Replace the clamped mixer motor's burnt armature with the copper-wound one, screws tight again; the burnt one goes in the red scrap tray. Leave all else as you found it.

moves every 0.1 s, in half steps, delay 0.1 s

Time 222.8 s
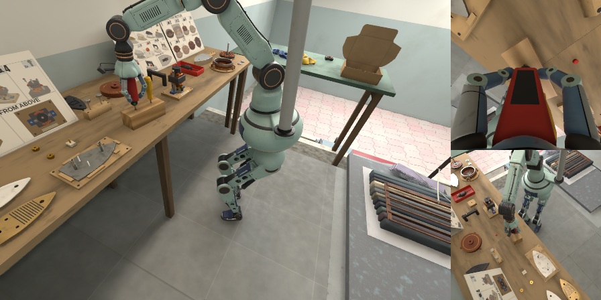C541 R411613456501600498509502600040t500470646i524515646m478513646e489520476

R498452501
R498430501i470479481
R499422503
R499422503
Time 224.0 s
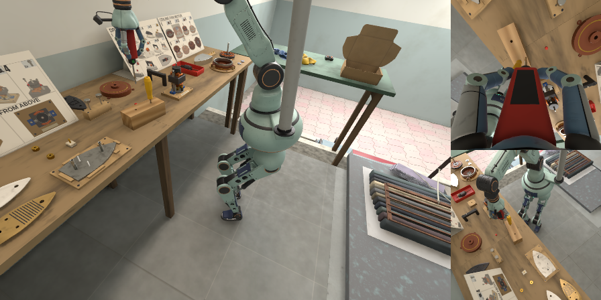C541 R410574476500600497491503600040t500470646i525515646m478513646e496513484

R525470592502478499500
R531474593502478499500
R537480591503478501500
R543484590501478502500
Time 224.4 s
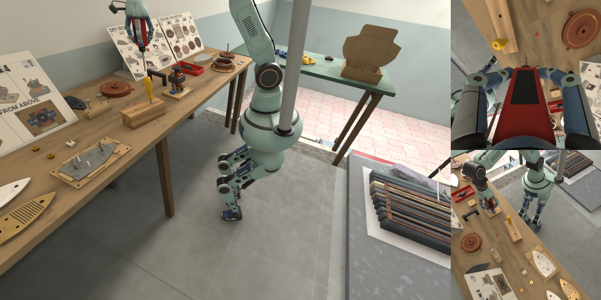C541 R416569497501600498473502596040t500470646i525515646m478513646e501509491

R548490586501478502500
R550496587502480499500
R555502583502482499500
R557510579502482499500
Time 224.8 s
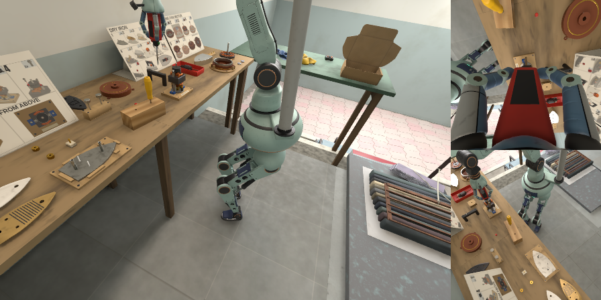C541 R426567516500600498458502591040t500470646i525515646m478513646e510504496

R557518568503484501500i471477480
R548526555503488501500
R531528534502492499500
R516524516502494499500
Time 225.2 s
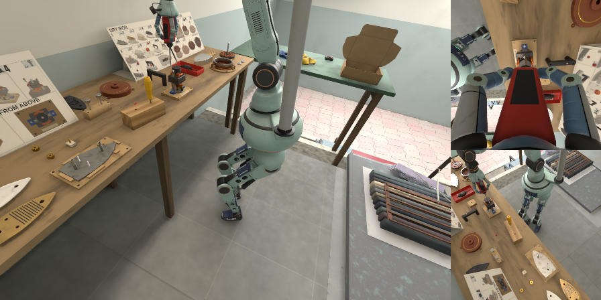C541 R438572530500600499449501586040t500470646i525514646m478513646e518500497

R505512504
hold
hold
R501506497
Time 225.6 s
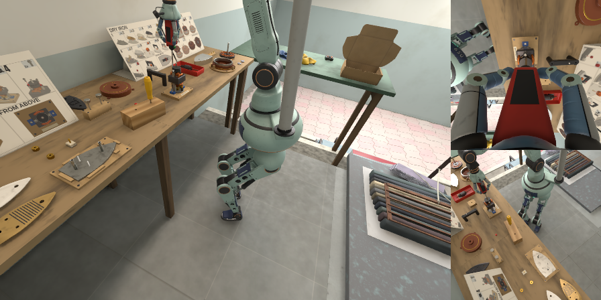C541 R439575531500600500447500585040t500470646i525514646m478513646e518500498

R502516496
R502518499
R500514500
R500516500
